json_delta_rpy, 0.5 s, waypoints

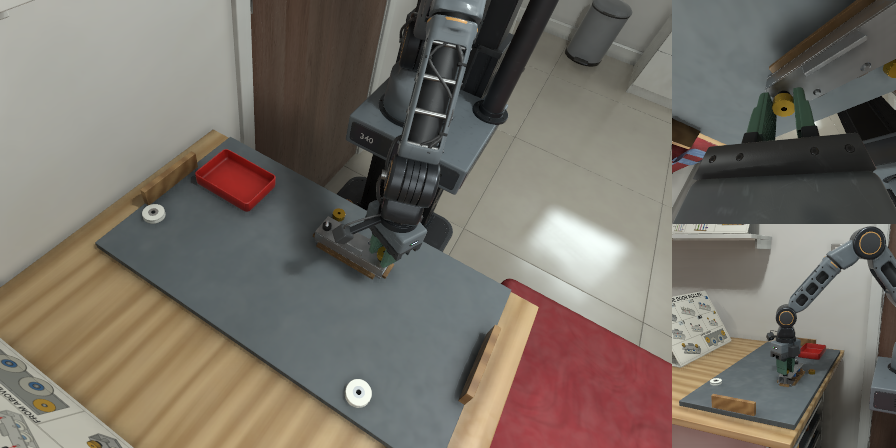R 472 147 75, 0 0 -100, -42 -91 0, 25. Camera 948 244 726, -57 -25 -78, -52 84 12

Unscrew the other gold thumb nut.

{"arm": {"position": {"x": 0.2, "y": 0.0, "z": -0.2}, "rotation": {"roll": -0.2, "pitch": -0.3, "yaw": 31.6}, "grip": 0.42}}
